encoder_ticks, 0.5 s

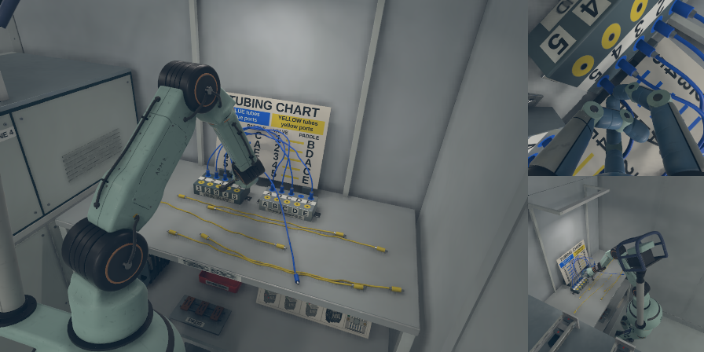R joints 18 30 112 115 39 -146, 601 -63 77, 75 33 -58, 52 25 82, 13, tips 0 28 102, 8 0 143, -8 0 143. Torso joints 252. Base. Camera -447 -423 712, 84 22 -49, 28 -96 4
2255,2391,3319,3351,2489,381,13,0,28,102,8,0,143,-8,0,143,252,0,0,2048

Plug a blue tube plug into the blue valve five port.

2256,2389,3321,3350,2489,382,30,0,28,100,18,9,146,-18,9,146,252,0,0,2048
